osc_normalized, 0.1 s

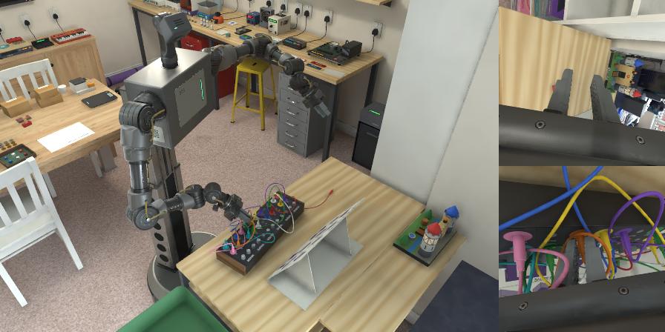R 421 -94 878, 67 24 -70, -30 95 4, 10. L 574 500 1126, 71 0 -71, 66 -34 66, 24. Base. Camera 938 -1172 2115, -34 71 -62, 91 41 -2

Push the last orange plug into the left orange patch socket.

[0.000, 0.000, 0.000, 0.000, 0.000, 0.000, 0.55, 0.000, 0.000, 0.000, 0.000, 0.000, 0.000, 0.56, 0.000, 0.000, 0.000]
